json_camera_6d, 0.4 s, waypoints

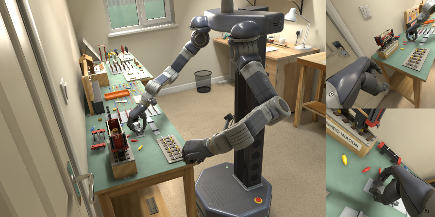R -134 108 1386, 11 90 43, -95 22 -22, 41, tips 15 19 124, 24 74 125, 6 75 125, -10 40 66, -22 39 60. L 108 186 924, -5 68 74, 97 22 -14, 18, tips 15 -24 124, 15 -69 125, 6 -43 74, -10 -40 66, -22 -39 60. Base. Camera 719, -11 -89 -43
{"right": {"position": [-0.134, 0.108, 1.386], "rotation": [0.290, 0.382, -0.878, -0.951, 0.222, -0.217], "gripper": 0.041, "thumb": [0.015, 0.019, 0.124], "index": [0.024, 0.074, 0.125], "middle": [0.006, 0.075, 0.125], "ring": [-0.010, 0.040, 0.066], "little": [-0.022, 0.039, 0.060]}, "left": {"position": [0.108, 0.186, 0.924], "rotation": [0.253, -0.703, 0.664, 0.966, 0.220, -0.136], "gripper": 0.018, "thumb": [0.015, -0.024, 0.124], "index": [0.015, -0.069, 0.125], "middle": [0.006, -0.043, 0.074], "ring": [-0.010, -0.040, 0.066], "little": [-0.022, -0.039, 0.060]}, "base": [0.000, 0.000, 0.000]}

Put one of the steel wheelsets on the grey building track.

{"right": {"position": [-0.134, 0.107, 1.386], "rotation": [0.290, 0.382, -0.878, -0.951, 0.222, -0.217], "gripper": 0.025, "thumb": [0.015, 0.023, 0.125], "index": [0.024, 0.071, 0.125], "middle": [0.006, 0.073, 0.125], "ring": [-0.010, 0.040, 0.066], "little": [-0.021, 0.039, 0.059]}, "left": {"position": [0.108, 0.186, 0.924], "rotation": [0.253, -0.703, 0.664, 0.966, 0.220, -0.136], "gripper": 0.018, "thumb": [0.015, -0.024, 0.124], "index": [0.015, -0.070, 0.125], "middle": [0.006, -0.043, 0.074], "ring": [-0.010, -0.040, 0.066], "little": [-0.021, -0.039, 0.060]}, "base": [0.000, 0.000, 0.000]}
